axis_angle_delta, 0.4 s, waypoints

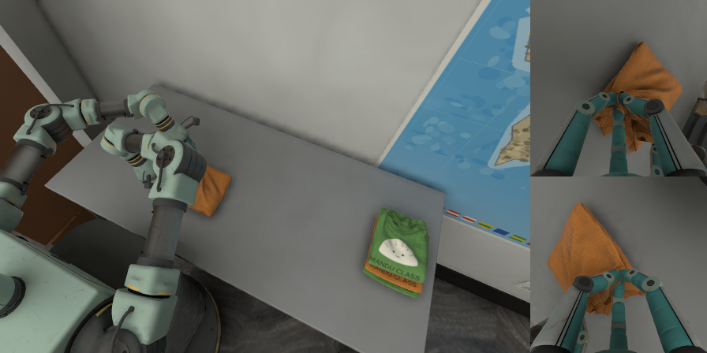R 437 55 66, 5 -41 -91, -28 87 -41, 1, tips 0 -7 147, 6 4 148, -9 5 145. L 577 51 65, -5 -55 -83, -23 -81 55, 2, tips 0 8 147, 7 -5 148, -10 -6 145. Base. Camera 146 -418 888, 49 21 -85, 43 -90 3

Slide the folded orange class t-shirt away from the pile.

right position: 0.0 1.7 -2.2; rotation: -1.00 -0.03 0.00 5.8; gripper: 2.6; thumb: 0.0 2.4 -1.6; index: -3.1 -1.9 -2.7; middle: 2.5 -1.4 -1.9
left position: -0.1 1.5 -2.3; rotation: -1.00 -0.01 -0.01 8.3; gripper: 2.6; thumb: 0.0 -2.5 -1.6; index: -3.0 1.9 -2.7; middle: 2.7 1.6 -2.0
base: 0.0 0.0 0.0
